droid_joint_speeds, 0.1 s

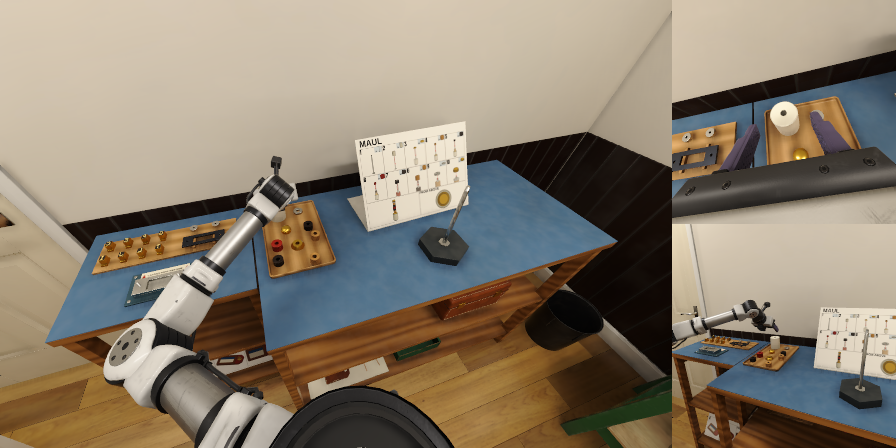R joints -81 71 80 103 146 70 -52, 822 345 140, 67 40 -63, 52 -86 0, 71. Torso joints 687. Base. Head 13 44. Camera 250 19 633, 70 16 -69, 23 -97 0

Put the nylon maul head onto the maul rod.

[0.19, -0.06, 0.01, -0.45, 0.11, -0.30, 0.05, 0.35, 0.000, 0.000, 0.000, 0.00, 0.00, 0.00]
